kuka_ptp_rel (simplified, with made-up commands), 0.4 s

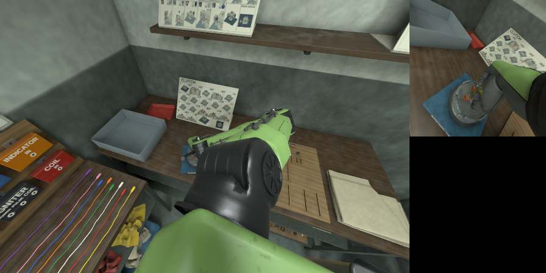R joints -43 61 128 -71 96, 298 -408 124, 4 -4 -100, 68 -73 6, 9, tips 18 30 106, 18 64 108, 6 44 74, -10 40 66. Torso joints 869. Base. Head -66 52. Camera 81 -69 767, 25 -56 -79, -91 -41 0

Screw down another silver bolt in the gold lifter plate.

PTP_REL {A1 0.23, A2 -0.44, A3 0.01, A4 -0.16, A5 -0.51}
GRIP(9.6)
SET_base({forward -2.8, left 0.2, turn_left -7.99})
